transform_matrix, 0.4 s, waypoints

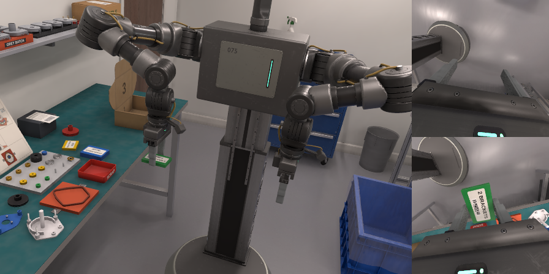R 400 -208 176, 0 0 -100, 100 -1 0, 54. L 398 207 178, 0 0 -100, 100 0 0, 99. Base. Camera 1390 214 791, -87 -23 -44, -31 95 11
right matrix: 0.005 1.000 0.000 0.400 1.000 -0.005 0.002 -0.208 0.002 0.000 -1.000 0.176; gripper: 0.054
left matrix: 0.000 1.000 -0.003 0.398 1.000 0.000 -0.002 0.207 -0.002 -0.003 -1.000 0.178; gripper: 0.099
base: 0.000 0.000 0.000

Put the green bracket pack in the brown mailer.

right matrix: 0.005 1.000 -0.001 0.401 1.000 -0.005 0.001 -0.208 0.001 -0.001 -1.000 0.176; gripper: 0.052
left matrix: 0.000 1.000 -0.004 0.399 1.000 0.000 -0.003 0.208 -0.003 -0.004 -1.000 0.178
base: -0.113 0.002 -0.028
